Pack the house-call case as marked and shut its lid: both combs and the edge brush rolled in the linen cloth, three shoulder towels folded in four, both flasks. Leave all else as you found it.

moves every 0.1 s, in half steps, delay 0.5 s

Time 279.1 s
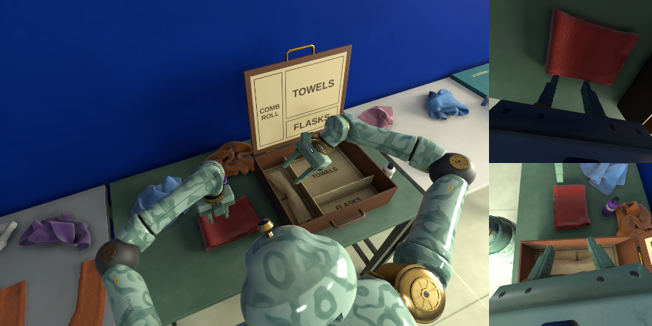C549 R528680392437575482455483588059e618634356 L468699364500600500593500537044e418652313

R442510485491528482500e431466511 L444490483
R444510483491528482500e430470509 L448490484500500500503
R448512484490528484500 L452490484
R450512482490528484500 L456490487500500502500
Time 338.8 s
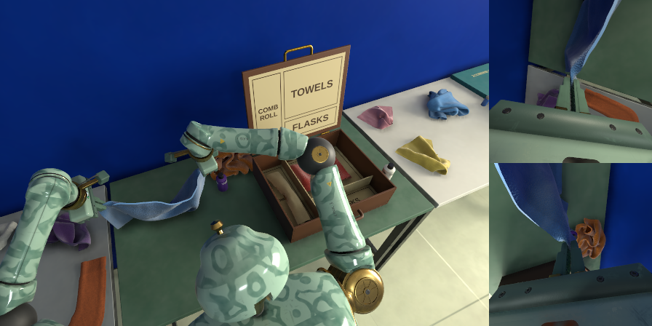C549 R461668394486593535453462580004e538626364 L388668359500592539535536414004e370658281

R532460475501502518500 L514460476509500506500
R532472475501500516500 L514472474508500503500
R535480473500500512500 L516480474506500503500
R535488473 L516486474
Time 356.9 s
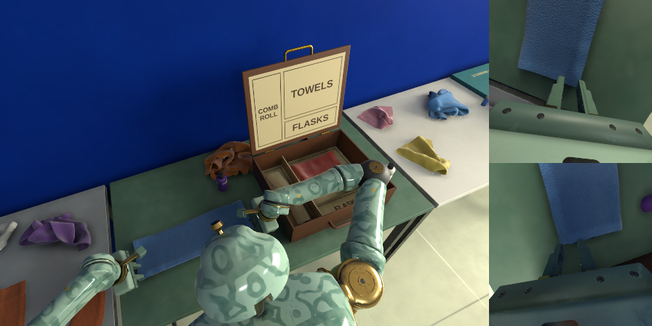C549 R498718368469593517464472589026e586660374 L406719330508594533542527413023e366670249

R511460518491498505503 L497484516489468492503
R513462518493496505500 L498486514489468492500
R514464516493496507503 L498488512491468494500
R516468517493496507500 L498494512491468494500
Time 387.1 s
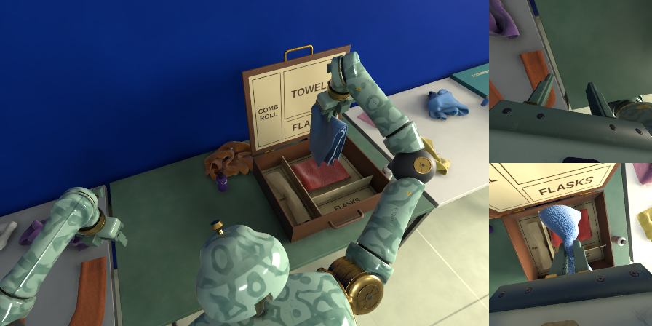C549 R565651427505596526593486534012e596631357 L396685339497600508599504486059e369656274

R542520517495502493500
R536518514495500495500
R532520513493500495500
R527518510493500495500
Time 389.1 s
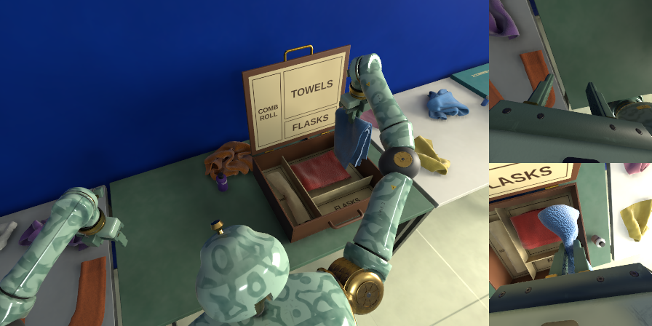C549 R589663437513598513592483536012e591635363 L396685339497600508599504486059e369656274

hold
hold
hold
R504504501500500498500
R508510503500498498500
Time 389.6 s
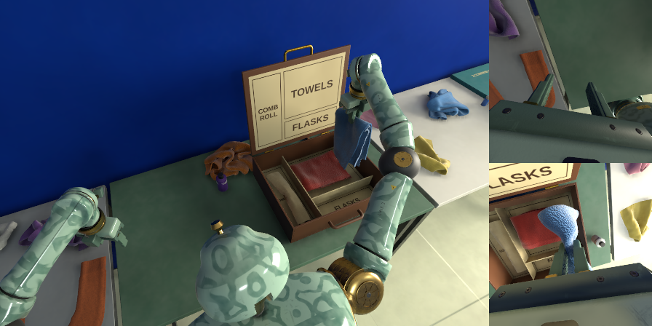C549 R589663437513598513592483536012e591635363 L396685339497600508599504486059e369656274

R513518506
R515522508500498500500
R515524508498496500500
R513524506498496498500
R510522504500496498500
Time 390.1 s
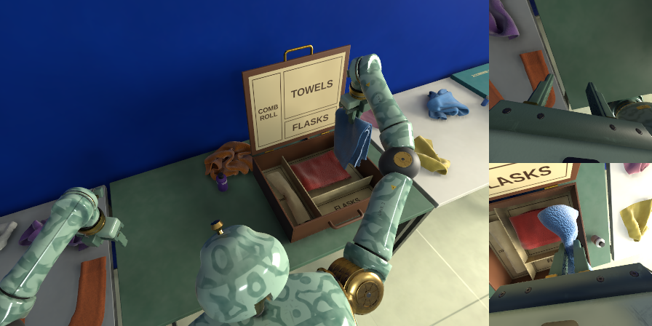C549 R589664437514598512592483536012e591635363 L396685339497600508599504486059e369656274

R506522501
R504522501500496500500
R504522501500496500500
R502520500500494498500
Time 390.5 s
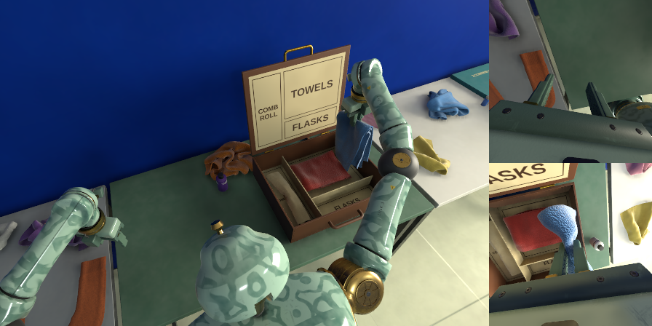C549 R592669439513598512591483538012e591638364 L397685339497600508599504486059e369656274

R500518498
R499514496500498498500
R494512497503498496500
R492510497503500496500
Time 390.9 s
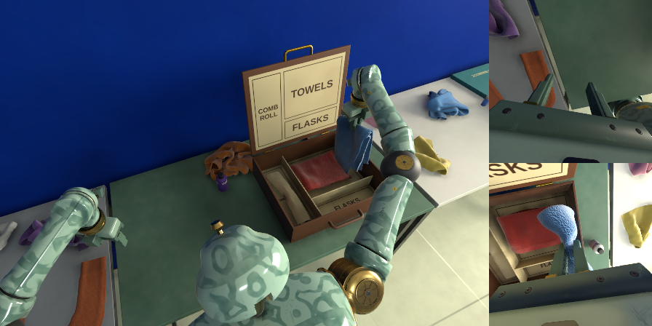C549 R593675440513598512590483540012e594641364 L396685339497600508599504486059e369656274

R491510494503500496500
R489510494
R489508494501500496500
R487510492501500496500
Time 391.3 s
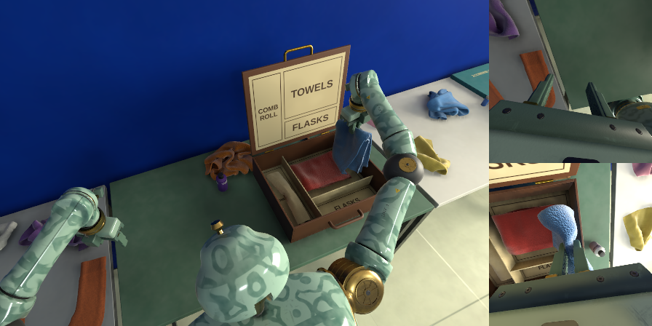C549 R593679439514598513589482542012e596643363 L397685339497600508599504486059e369656274

R485510492503500496500
R483510491503500496500
R481508491501500496500
R479512491501500496500
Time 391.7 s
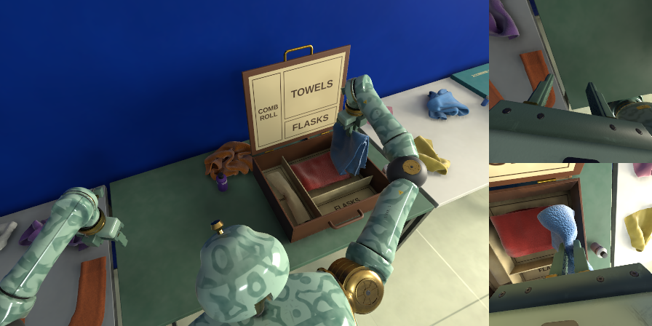C549 R591681439517598514588479542012e599644363 L397685339497600508599504486059e369656274

R479514491503500496500
R477518490503500496500
R476520488501502496500
R472524487501502496500
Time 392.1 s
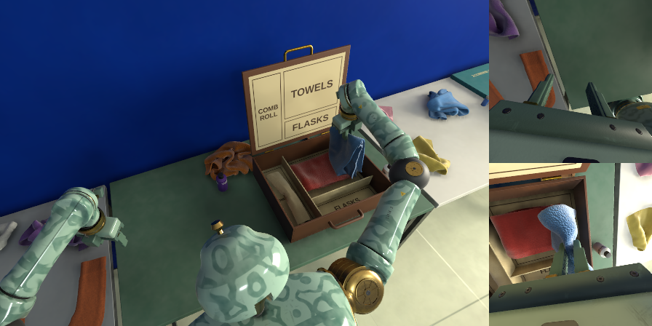C549 R588684437519597515588476541012e600645362 L397685339497600508599504486059e369656274

R472526487503500496500
R472526487503500496500
R470526487501502496500
R470528487501502496500
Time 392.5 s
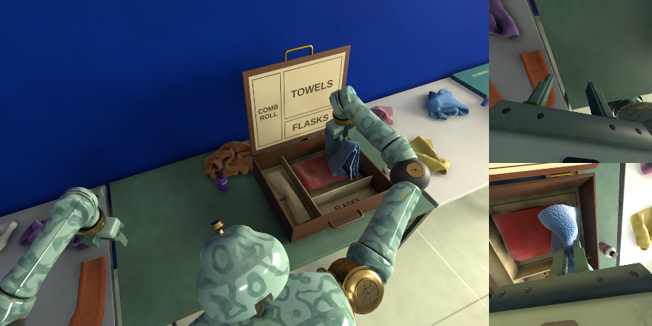C549 R583687435522596516587473541012e601646362 L397685339497600508599504486059e369656274

R472526487503502496500
R472526487503502496500
R472526487503500496500
R472526487503500494500
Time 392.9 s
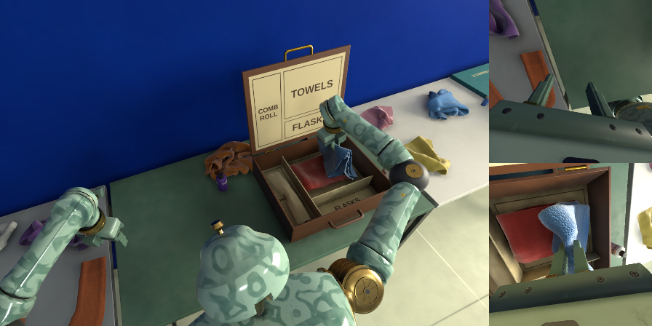C549 R576693433525595517587470539012e602648362 L397685339497600508599504486059e369656274

R474526488503502494500
R474526488
R476526488501502496500
R477526490501502496500
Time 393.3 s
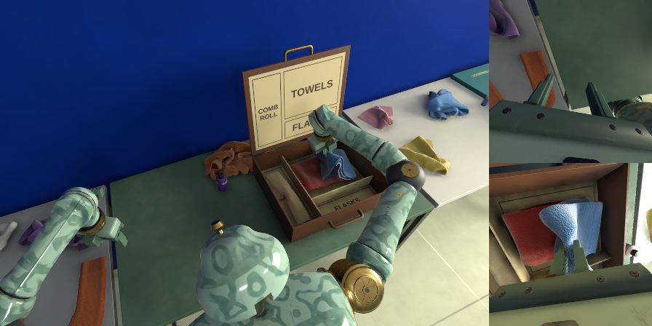C549 R570699430527594518587468538012e600650364 L397685339497600508599504486059e369656274

R479526491503502496500
R481524491503502496500
R481524491503500496500
R483524493503500496500
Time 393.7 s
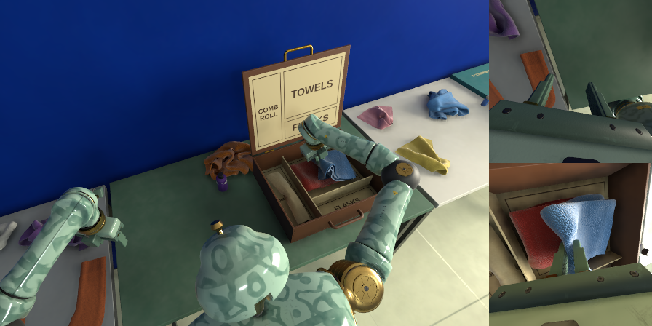C549 R564705428530593519586464537012e599652366 L396685339497600508599504486059e369656274

R483524493501502496500
R485524492501502496500
R487522492503502496500
R489518494
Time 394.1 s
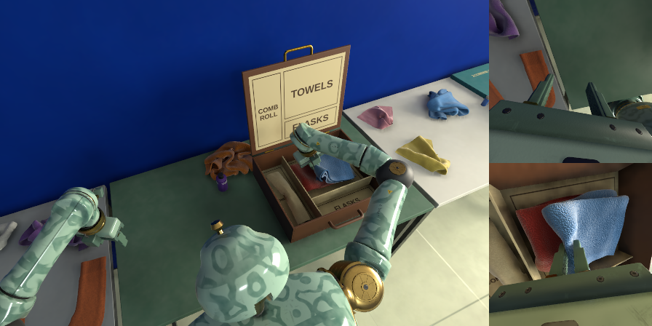C549 R560711426533592520585462535012e596653368 L397685339497600508599504486059e369656274

R492514497
R496506497500500498500
hold
hold
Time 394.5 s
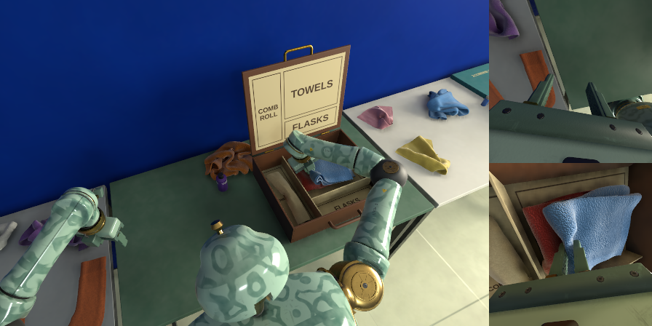C549 R556717425536591520585459534012e594655370 L396685339497600508599504486059e369656274

hold
R500500500
R496502499
R492504497
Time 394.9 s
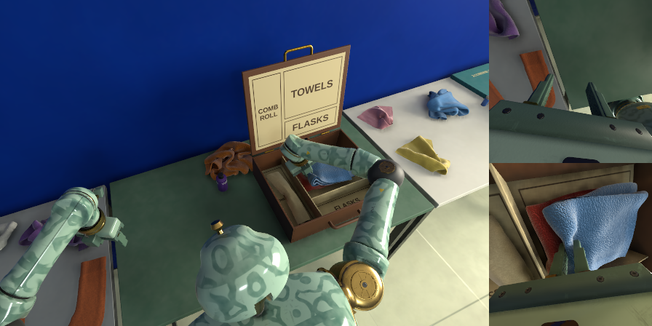C549 R555719424537590521584458534012e592656371 L396685339497600508599504486059e369656274

R492504497
R492504499
hold
R496502497
R498500498
hold
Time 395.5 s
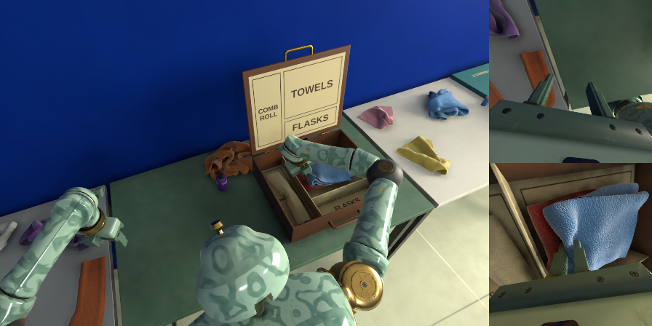C549 R554719424537590521584457534012e591656371 L396685339497600508599504486059e369656274

hold
R500500500500500502514
hold
hold
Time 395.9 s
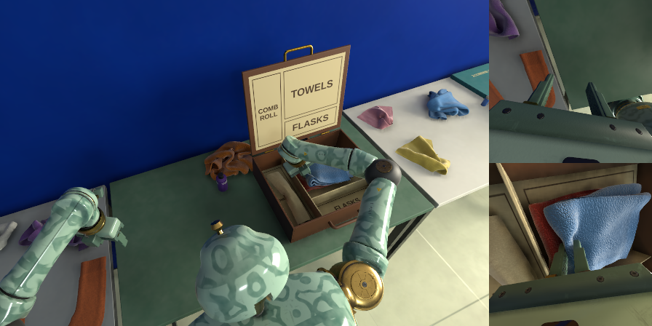C549 R553720424537590521584457533012e591657372 L396685339497600508599504486059e369656274

hold
hold
hold
hold
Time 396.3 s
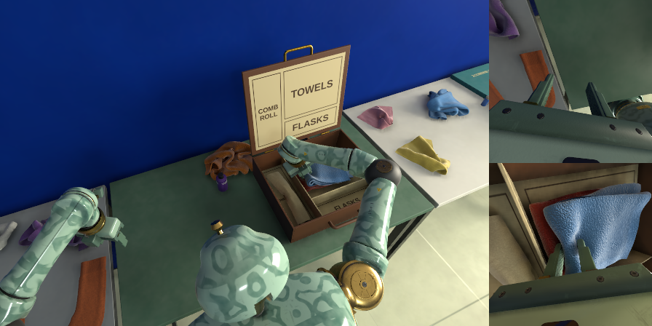C549 R553720424537591521584458534026e591657372 L396685339497600508599504486059e369656274

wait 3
R498496498
R495492495
R491486494500502502500
R491480494497502504500
R493476495
R495474495499500504500
R497472495
R498472498499502504500
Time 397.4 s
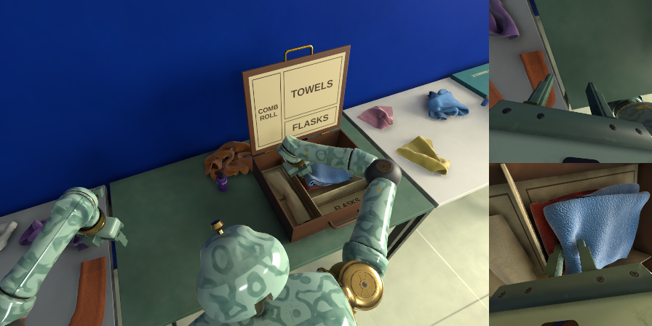C549 R552719423537591521584458533026e591656372 L397685339497600508599504486059e369656274

R498470498497502506500
R500468498497500506503
R502464498497500508500
R504462499496500512504
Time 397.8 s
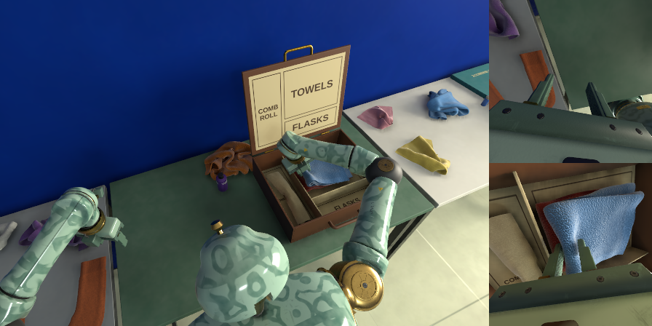C549 R550714423534592520586461533026e590654371 L396685339497600508599504486059e369656274

R508460501494498513500
R512458502494498513500
R516456503496500512500
R519452505496500512505
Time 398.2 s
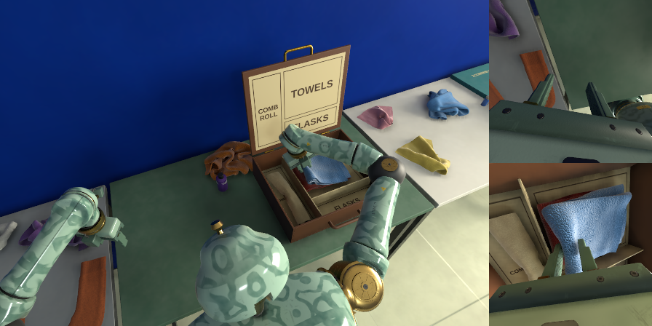C549 R550708422531593518587465533029e591652370 L396685339497600508599504486059e369656274

R523450508494500513500
R525448508494500513500
R527444508496498512500
R527444506496498512503
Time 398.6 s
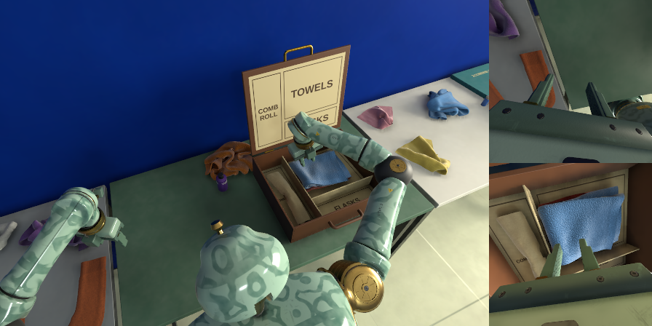C549 R552699423522597514590475535032e594650368 L396685339497600508599504486059e369656274

R523454506496500510500
R519466505497500506500
R510482504
hold
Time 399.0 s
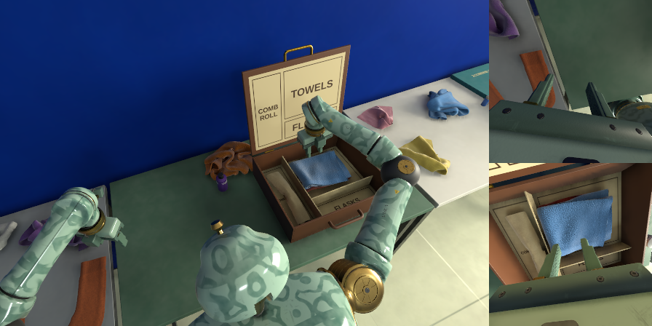C549 R557689425512599510592485536037e596647365 L396685339497600508599504486059e369656274

hold
R502498498
R504500499500500502500
R514504498499502506500
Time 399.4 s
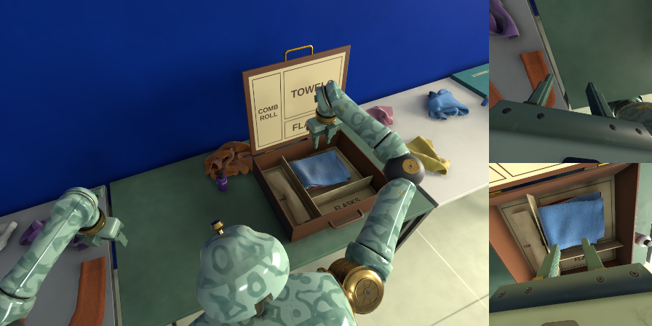C549 R561680426506599508593491537040e597643363 L396685339497600508599504486059e369656274

R531512497496504510500
R547520495494504513500
R559526495491506517500
R561530496491506519500
R558530495491506521500
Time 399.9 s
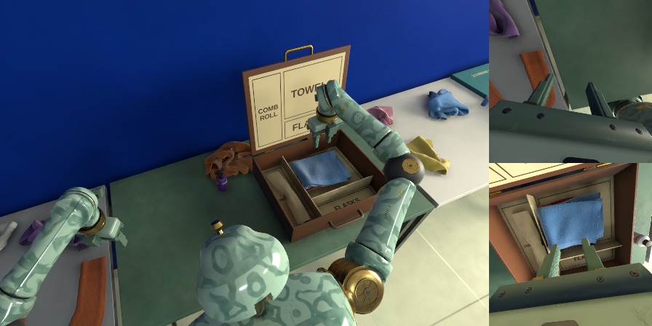C549 R562680426506600508592492537040e597643363 L396685339497600508599504486059e369656274

R551530496491506521500
R543528495491506519500
R535528494491506519500
R527530494491506519500
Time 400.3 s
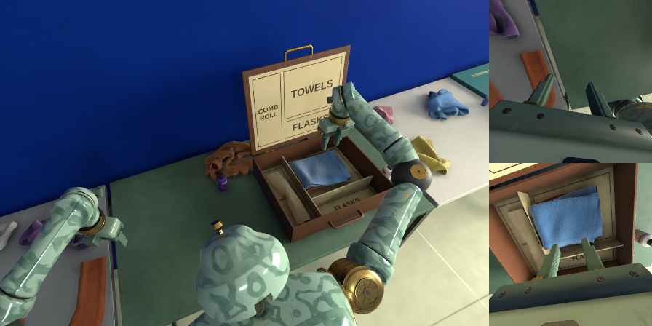C549 R571684426497600503594502534040e603647361 L397685339497600508599504486059e369656274

R517530495493506519500
R509530493494506515500
R505530493496504510500
R501532494
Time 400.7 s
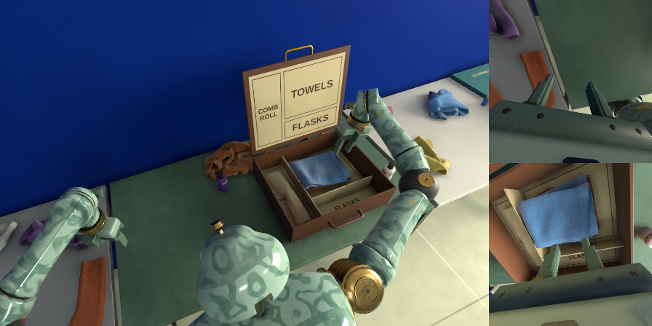C549 R582690425482598497594519529040e608653358 L397685339497600508599504486059e369656274

R501532496
R503532496
R501532496
R503532496
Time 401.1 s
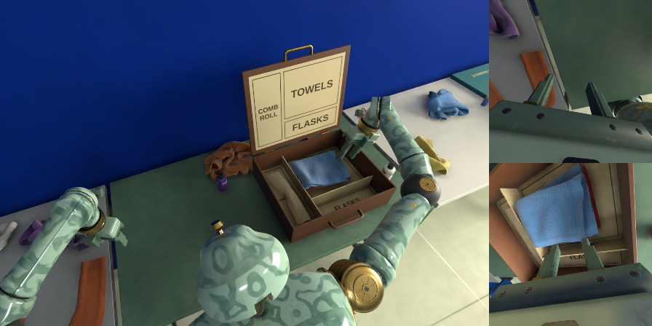C549 R586697424468594492592533523040e611658357 L397685339497600508599504486059e369656274

R502526498
R500518498
R500510500
hold
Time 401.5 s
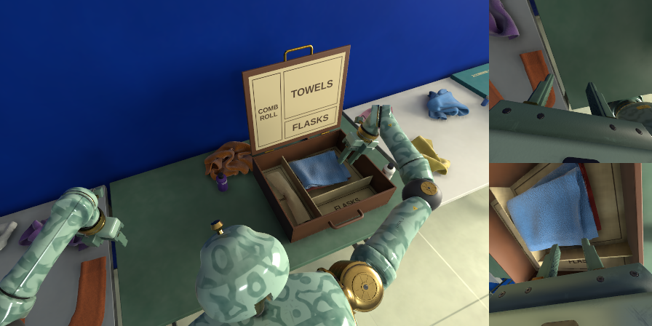C549 R586704423467594492591534522040e613661356 L396685339497600508599504486059e369656274

hold
hold
R493500495501500494500
R483502489502500486496
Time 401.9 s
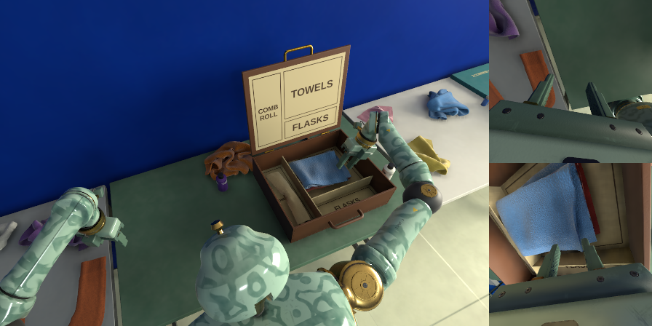C549 R587710422467594492591534522040e614663355 L397685339497600508599504486059e369656274

R478504486505500479500
R474506484506500475497
R476506484506500473500
R480506487508500473500
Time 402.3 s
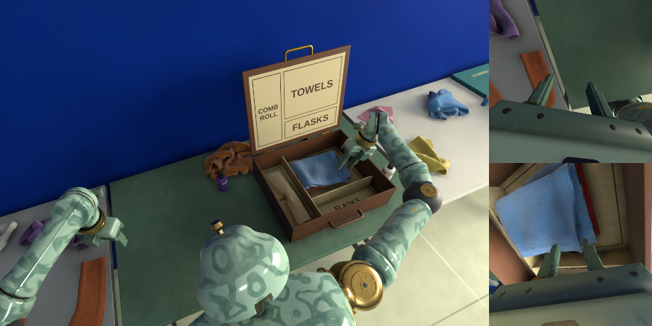C549 R587711423467594492591534522040e614664355 L397685339497600508599504486059e369656274

R489508492506500477500
R497510495503500480500
R500512498502500488500
R500512498501500496497
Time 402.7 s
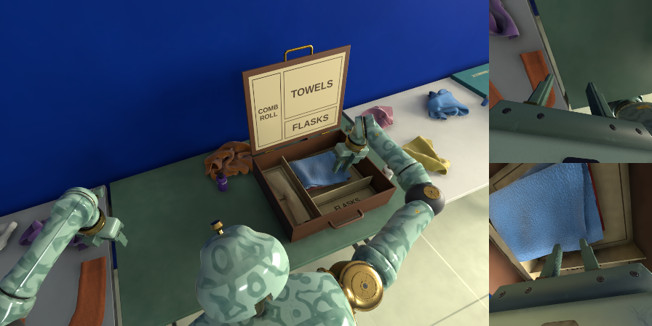C549 R582712420483598496596518523032e615663354 L397685339497600508599504486059e369656274

R500514498
R500516500
R500518500
R500518498
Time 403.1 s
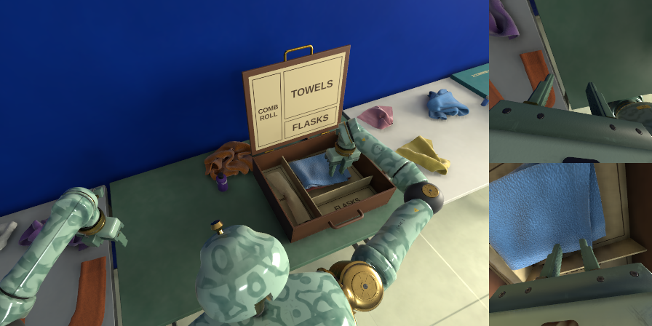C549 R579714418500600500597501524032e614663355 L396685339497600508599504486059e369656274

R500516498
R500512500
hold
hold
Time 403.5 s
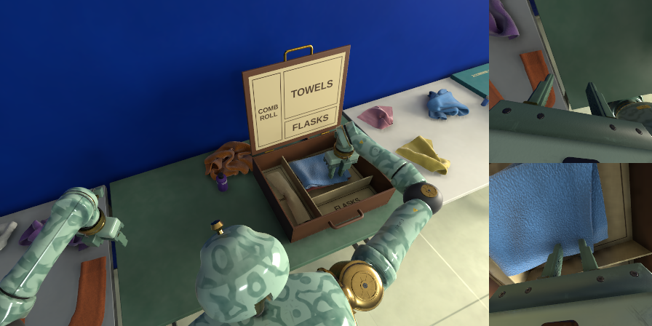C549 R579718418500600500597500524029e614663355 L396685339497600508599504486059e369656274

R500500498
hold
hold
R502500500500498500500
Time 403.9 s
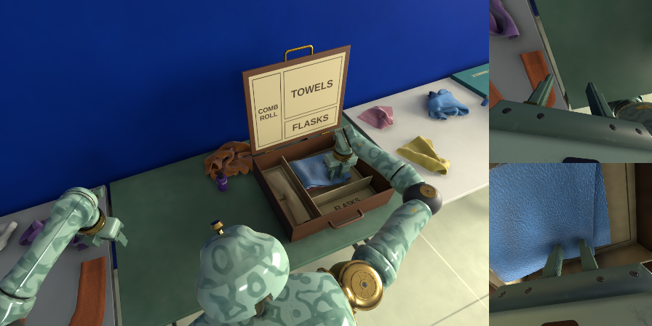C549 R579721418500600500597500524029e614664355 L396685339497600508599504486059e369656274

R504500503
R505500505500496500500
R507500505500496500500
R507502507500496500500
R507502507500496500500
R507500507500496500500
R507500507502494500500
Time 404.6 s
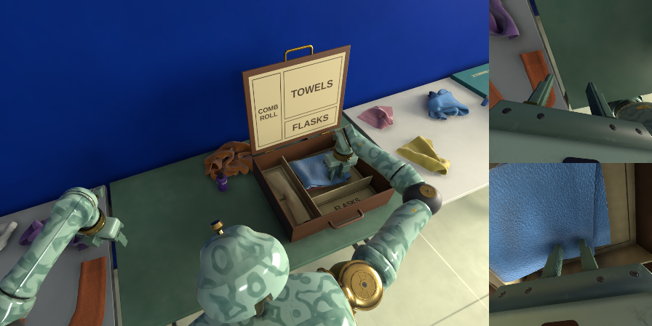C549 R580721419500600500597500525029e614664355 L396685339497600508599504486059e369656274

R507500507
R509500506500496500500
R507500505500496500500
R505500505e498492502
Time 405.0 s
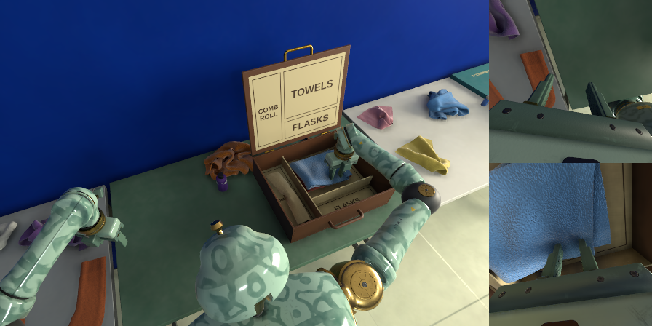C549 R581721420500600499596500528029e613664356 L396685339497600508599504486059e369656274

hold
hold
hold
R500498498
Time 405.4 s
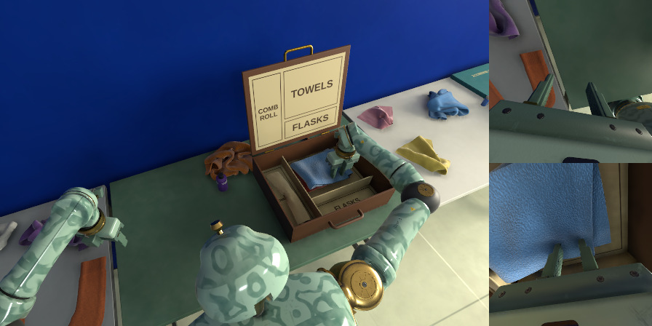C549 R583721422499600500595501532029e613664356 L396685339497600508599504486059e369656274

R500494498
R500494500
R502494500
hold
hold
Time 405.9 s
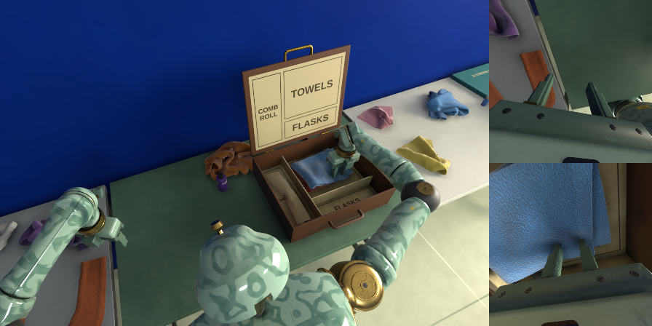C549 R583721422500600500595500532029e613663356 L396685339497600508599504486059e369656274

hold
R500500500500498500500
R502500500
R504500503
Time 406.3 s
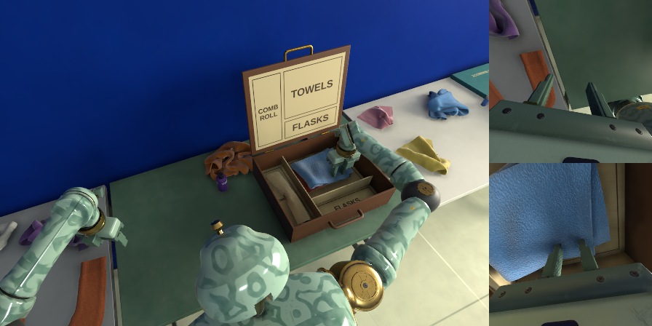C549 R583720422500600500595500532029e613663356 L396685339497600508599504486059e369656274

R506498503500498498500
R507498505
R507500505500498500500
R506500503
R506500503500498500500
R506498503
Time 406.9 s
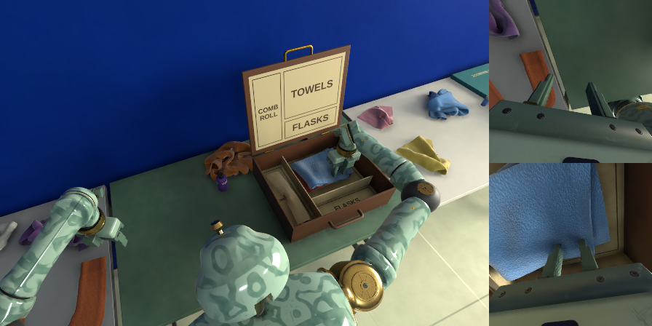C549 R583720422499600500594501533029e613663356 L396685339497600508599504486059e369656274

R504500503500498500500
hold
hold
hold
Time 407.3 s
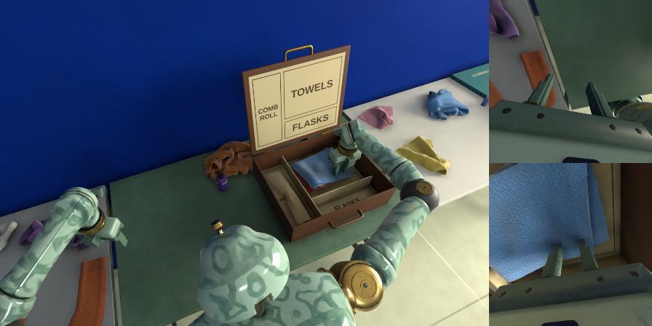C549 R585720423500600500594500534029e612663357 L396685339497600508599504486059e369656274

hold
hold
hold
hold
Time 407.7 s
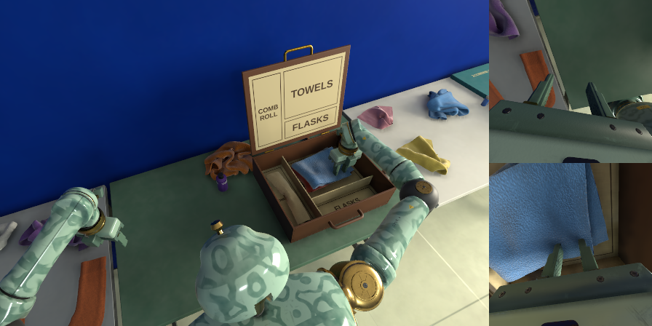C549 R585720424500600500593500536029e612663357 L396685339497600508599504486059e369656274

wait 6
R500502500
R500504500
R498504498500502500500
R496502497500504500500
R496500497500506500500
R494500497500506500500
R493500495500508500500
R491500494500508500500
R489500492500508500500
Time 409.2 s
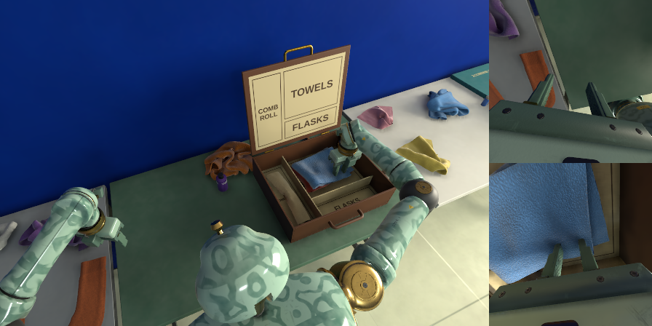C549 R585720424500600500594500535029e612663357 L396685339497600508599504486059e369656274

R489500492500508500500
R491500494500506500500
R493500495500504500500
hold
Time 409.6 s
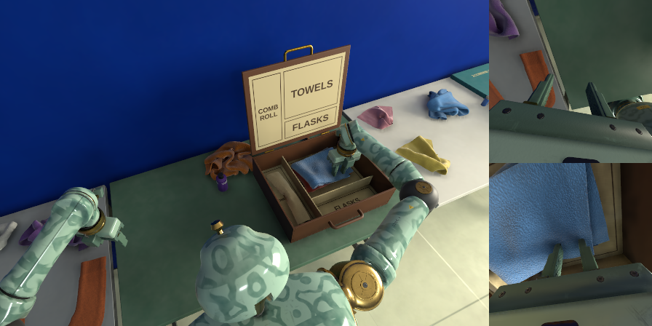C549 R584721423500600500596500530029e612663357 L397685339497600508599504486059e369656274

hold
hold
R500490500
R500480498
